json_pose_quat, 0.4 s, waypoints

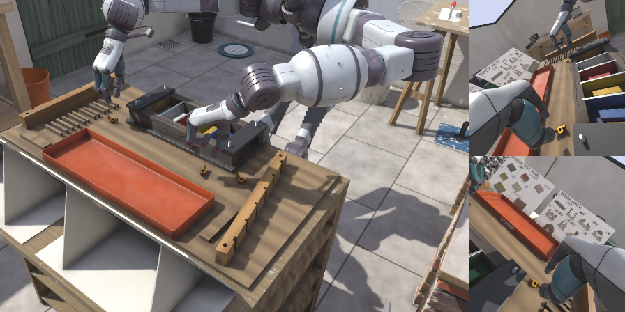R 823 -257 925, 7 1 -100, 97 23 7, 12, tips 22 35 153, 23 81 155, 9 55 93. L 865 156 920, 4 -6 -100, -46 88 -7, 12, tips 21 -35 153, 23 -81 155, 9 -54 93. Base. Camera 1564 713 1571, -67 -44 -60, -58 81 4
{"right": {"position": [0.823, -0.257, 0.925], "rotation": [0.025, 0.621, 0.783, 0.024], "gripper": 0.012, "thumb": [0.022, 0.035, 0.153], "index": [0.023, 0.081, 0.155], "middle": [0.009, 0.055, 0.093]}, "left": {"position": [0.865, 0.156, 0.920], "rotation": [0.012, -0.240, 0.970, -0.033], "gripper": 0.012, "thumb": [0.021, -0.035, 0.153], "index": [0.023, -0.081, 0.155], "middle": [0.009, -0.054, 0.093]}, "base": [0.000, 0.000, 0.000]}

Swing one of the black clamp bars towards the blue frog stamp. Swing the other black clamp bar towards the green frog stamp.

{"right": {"position": [0.785, -0.233, 0.953], "rotation": [0.007, 0.418, 0.908, 0.004], "middle": [0.009, 0.054, 0.092]}, "left": {"position": [0.806, 0.166, 0.955], "rotation": [0.002, -0.147, 0.989, -0.002], "index": [0.023, -0.080, 0.154], "middle": [0.009, -0.054, 0.092]}}
